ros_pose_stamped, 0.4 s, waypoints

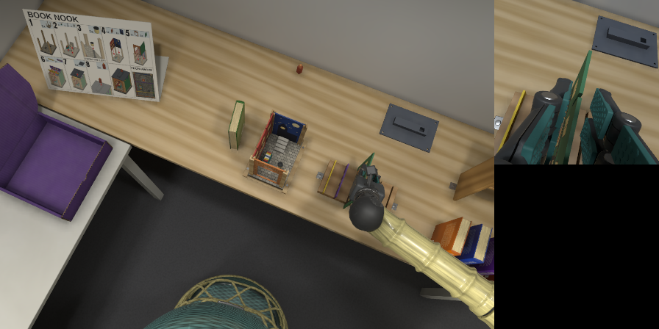R 649 -283 193, 68 -9 -73, -14 -99 -1, 21. Base. Camera 251 -23 1332, 28 8 -96, 27 -96 0
pose: {position: {x: 0.6490, y: -0.2833, z: 0.1933}, orientation: {x: 0.928, y: -0.068, z: 0.365, w: 0.020}}
gripper: {position: 0.0210}
base: {forward: 0.0000, left: 0.0000, turn_left: 0.000}

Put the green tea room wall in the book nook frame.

pose: {position: {x: 0.6639, y: -0.2839, z: 0.1775}, orientation: {x: 0.927, y: -0.067, z: 0.367, w: 0.023}}
